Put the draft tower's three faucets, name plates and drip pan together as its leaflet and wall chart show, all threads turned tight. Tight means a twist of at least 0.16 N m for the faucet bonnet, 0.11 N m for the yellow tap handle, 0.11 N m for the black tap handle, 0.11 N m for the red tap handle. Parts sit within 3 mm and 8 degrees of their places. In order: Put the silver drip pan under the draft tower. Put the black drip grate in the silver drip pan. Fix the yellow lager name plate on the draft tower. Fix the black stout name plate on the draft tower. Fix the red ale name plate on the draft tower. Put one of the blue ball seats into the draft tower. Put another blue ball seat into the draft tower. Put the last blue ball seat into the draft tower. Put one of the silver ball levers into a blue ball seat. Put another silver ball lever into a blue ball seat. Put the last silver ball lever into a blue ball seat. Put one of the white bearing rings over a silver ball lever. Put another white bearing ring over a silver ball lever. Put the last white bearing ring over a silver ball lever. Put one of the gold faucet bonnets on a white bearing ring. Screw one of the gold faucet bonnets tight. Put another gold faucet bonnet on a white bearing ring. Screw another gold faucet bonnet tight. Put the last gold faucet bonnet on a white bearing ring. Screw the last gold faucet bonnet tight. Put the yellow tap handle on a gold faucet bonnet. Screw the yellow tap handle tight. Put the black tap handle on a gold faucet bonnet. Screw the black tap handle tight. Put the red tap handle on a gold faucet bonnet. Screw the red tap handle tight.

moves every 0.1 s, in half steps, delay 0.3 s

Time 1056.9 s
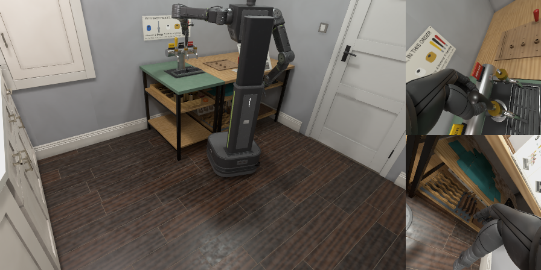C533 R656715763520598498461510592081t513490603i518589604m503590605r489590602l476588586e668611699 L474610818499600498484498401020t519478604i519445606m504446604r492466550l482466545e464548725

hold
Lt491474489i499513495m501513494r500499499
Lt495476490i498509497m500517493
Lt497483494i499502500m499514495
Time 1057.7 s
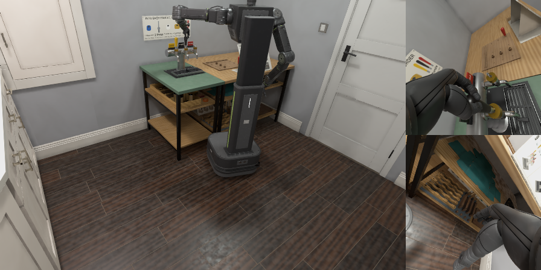C533 R657715763520598498461510592081t513490603i518589604m503590605r489590602l476588586e669611699 L475610818500600500458500409009t512473603i518459602m505444605r492464547l482465543e465550726

Lt500502500i501495501m500498500
Lt499505500i501490501m500495500r500500501l500500501
Lt498510500i501482502m500493500l500501501
Lt498510500i500481502m500496500r500502505l500501503
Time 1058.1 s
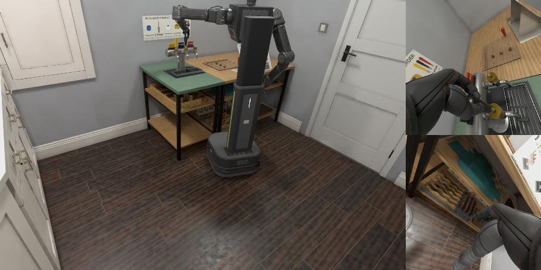C533 R657715763520598498461510592081t513490603i518589604m503590605r489590602l476588586e669611699 L475610819500600500458500409016t514477604i519455603m505441606r492464547l482465543e465550726

Lt499506500i500490501r500501503l501502505
Lt500501500i500498500
Lr500500502l500500503
Ll500500501
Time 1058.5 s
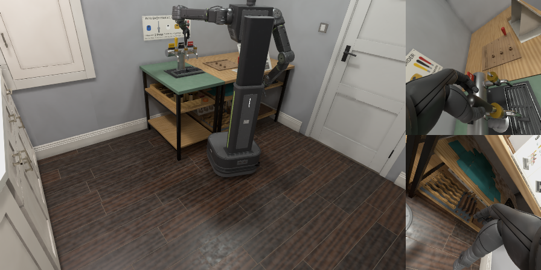C533 R656715763520598498461510592081t513490603i518589604m503590605r489590602l476588586e668611699 L474610819500600500458500409035t513485604i520438605m505435606r492465549l482466544e465550726

Ll500500502
L502498499500494500500r500500502e499492498
Re500498500 L501498497499462503500e497480490
L501498497498424501500r500500502
L500498496500396500500
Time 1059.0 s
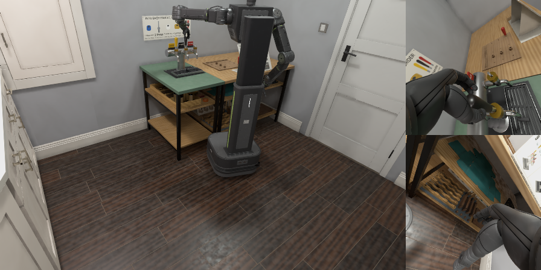C533 R656715763520598498461510592081t513490603i518589604m503590605r489590602l476588586e668611699 L474610819500600500458500409038t513486604i520436605m505436606r492466553l482467549e465550726

L501496497503386501500
L501494502505406502500
L502492504505442502500
L501494502
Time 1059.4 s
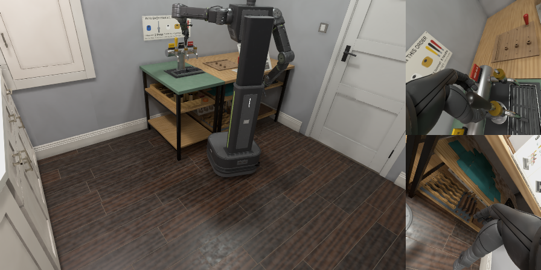C533 R656715763520598498461510592081t513490603i518589604m503590605r489590602l476588586e668611699 L474610818500600498491498400038t513486604i520436605m505436606r492466555l482467550e464547724

hold
hold
hold
L498498501t500497500i500502500m500504499
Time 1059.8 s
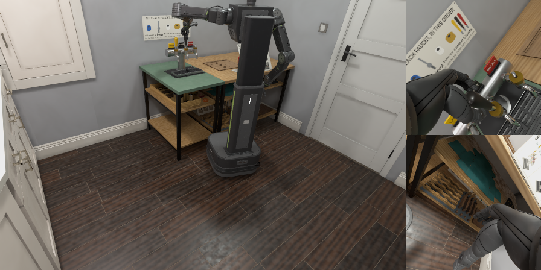C533 R657715763520598498461510592081t513490603i518589604m503590605r489590602l476588586e668611699 L474610819500600500532500405038t513486604i520436605m505436606r492466555l482467550e465546725

L496498502t500496500i500504500m500506499
L496498502t500496501
Lt500496500i500504500m500505500
Lt500496500i500504500m500504500
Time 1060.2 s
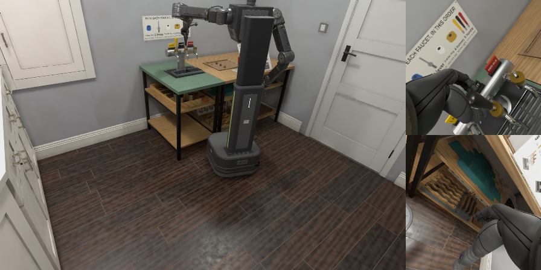C533 R656715763520598498461510592081t513490603i518589604m503590605r489590602l476588586e668611699 L473610819500600500533500406035t513485604i520437605m505438605r492466555l482467550e465546725

Lt500495500m500504500
Lt500501500i500504500m500499500
Lm500499500
Li500504501
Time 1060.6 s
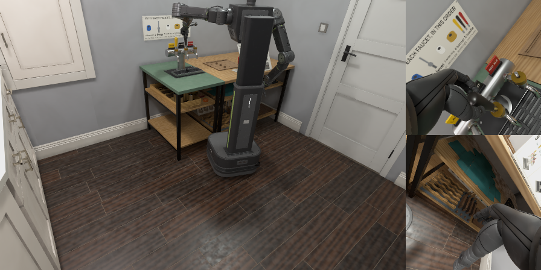C533 R656715763520598498461510592081t513490603i518589604m503590605r489590602l476588586e668611699 L473610819500600500533500405026t513481604i520442605m505443605r492466555l482467550e465546725

L502500499500506500500i500504500
L504500498498538501500t500498500i500501500
L503500496498574501500t500490499i499503499m500504499r500500499l500500499
L501498497500578500500t501485497i499505498m500507498r500500497l500500498
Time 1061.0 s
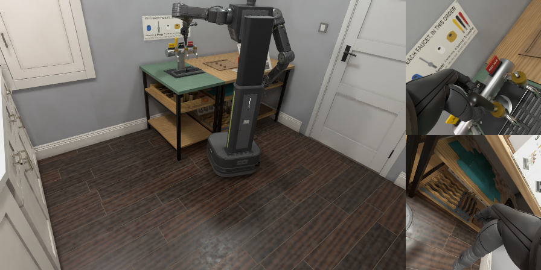C533 R656715763520598498461510592081t513490603i518589604m503590605r489590602l476588586e668611699 L473610819500600500532500405026t513483605i520446606m505442605r492466555l482467550e465546725

L500496500504552498500t501484496i499507498m500508497l501500498
Lt500483495i499508497m500509497l501500498
L500496500502508499500t498481494i498509497m499509496r500500498l501500498
Lt498478493i498510497m499510496r500500498
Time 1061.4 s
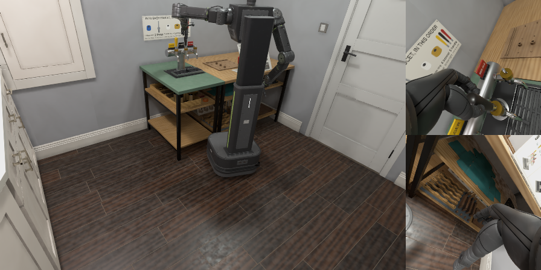C533 R657715763520598498461510592081t513490603i518589604m503590605r489590602l476588586e668611699 L473610819500600499498499400021t515479605i520447605m505443605r492466553l482467549e464547724

Lt498476491i498511496m500511495r500500498l500500498
Lt498475490i499512495m500512495r500500498l500500498
L500496500500508500500r500500498
L501498497498542501500t497476491r500500498l500499498
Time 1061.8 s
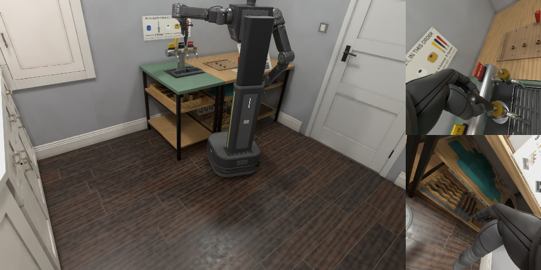C533 R657715763520598498461510592081t513490603i518589604m503590605r489590602l476588586e668611699 L473610819500600500492500400020t516478604i519447605m505444605r492466551l483467546e464547724

L499498498499576503500
L502496499503578501500t496476491i497510497r499499499e504514525
L501496502504552498500
hold
Lt492479491m501513494r500499499l500499499
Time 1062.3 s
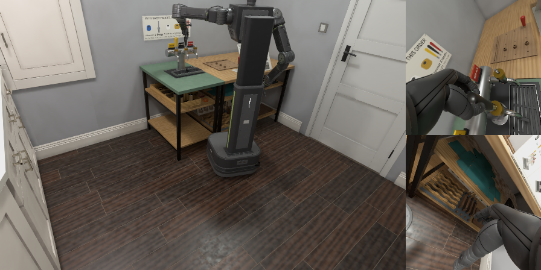C533 R657715763520598498461510592081t513490603i518589604m503590605r489590602l476588586e668611699 L473610819499600499473499404017t517477604i521449604m504444605r492466548l482466544e465549726

hold
hold
Lt495486495i500505498m499508497
Lt498497500i500501500m499502500
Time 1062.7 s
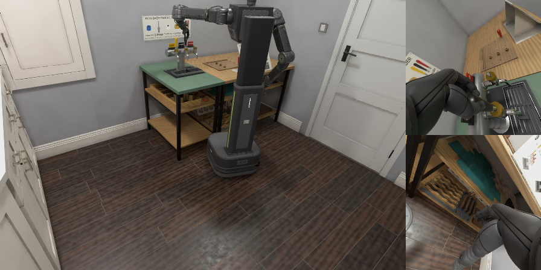C533 R657715763520598498461510592081t513490603i518589604m503590605r489590602l476588586e669611699 L474610819500600500452500412014t518475604i519451604m505445605r491465548l482466543e465550728

Lt500501500i500499500m499499500
L496498500t500501500i500498500m500498500
Lt499501500i500497500m500498500
Lt498502500i499497500m500497500
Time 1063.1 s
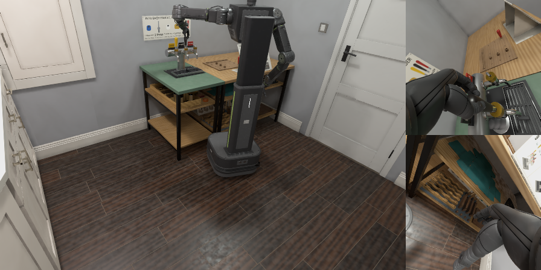C533 R657715763520598498461510592081t513490603i518589604m503590605r489590602l476588586e669611699 L474610819500600500452500412015t518476604i520451604m506444605r492465547l482465543e465550728

Lt496507500i500491500m500494500r500500501l500501502
Lt494509500i500488500m500494500r500501503l501502503
Lt494508500l500502504
Lt496503500i500496500r500501506
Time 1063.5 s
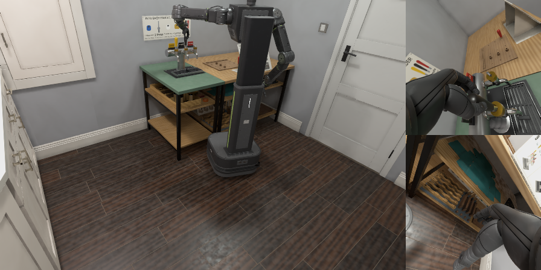C533 R657715763520598498461510592081t513490603i518589604m503590605r489590602l476588586e669611699 L473610819500600500452501412021t520478604i520447605m505442605r492465547l482465543e465550728

Li500500501
Ll501500501
L504498498500488500500t500499500r500500502l501500501
L504498498498456501500l500500501
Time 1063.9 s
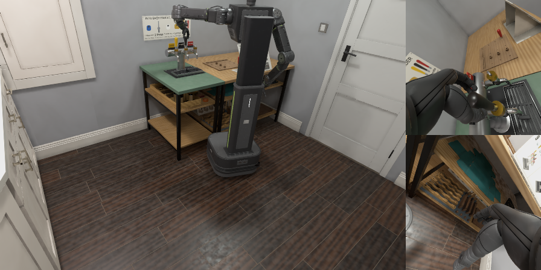C533 R656715763520598498461510592081t513490603i518589604m503590605r489590602l476588586e668611699 L473610819500600500452500412038t513487604i520435605m505436605r492466551l482467547e465550728

L504498495498420501500r500500501l500500501
L506498494500398500500l500500502
L509496495503388501500
L509496500504398500500
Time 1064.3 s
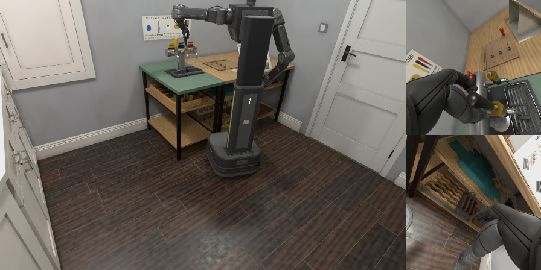C533 R656715763520598498461510592081t513490603i518589604m503590605r489590602l476588586e668611699 L473610819500600500459500409037t513486604i520436606m505436605r492466555l482467548e465549727

L505494502505430502500
hold
hold
hold
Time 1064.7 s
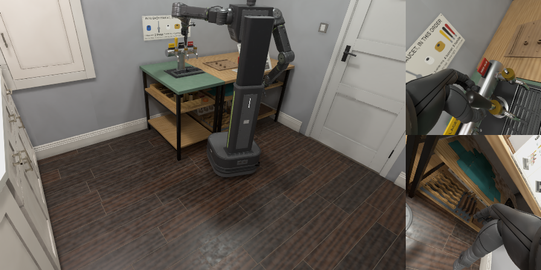C533 R657715763520598498461510592081t513490603i518589604m503590605r489590602l476588586e669611699 L474610818500600499518499402037t513486604i520436606m505436605r492466555l482467550e465546725

hold
L498498501t500499500i500502499m500501500
L494498501t500495500i500506499m500504500
Li500505500
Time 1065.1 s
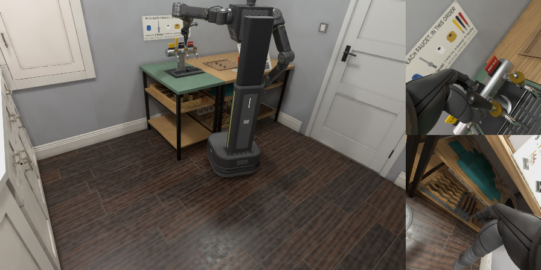C533 R656715763520598498461510592081t513490603i518589604m503590605r489590602l476588586e669611699 L474610819500600501533501406037t513486604i520436606m505436605r492466555l482467550e465546725

Lt500496500m500504500
Lt500496500i500503500m500504500
Li500504500m500504500
L502498499t500496500i500504500m500504500
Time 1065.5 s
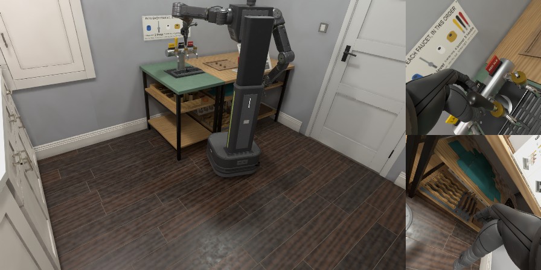C533 R656715763520598498461510592081t513490603i518589604m503590605r490590602l476588586e669611699 L473610819500600500533501406030t513482604i520441605m505439605r492466555l482467550e465546725

Lt500499500i500499500m499500500
Lt501489498i500504499m500504499r500500499l500500499
L502500499500506500500t502478493i499509497m500509496r500500497l501500498
L503500496499538498500t503473490i498513496m500513495
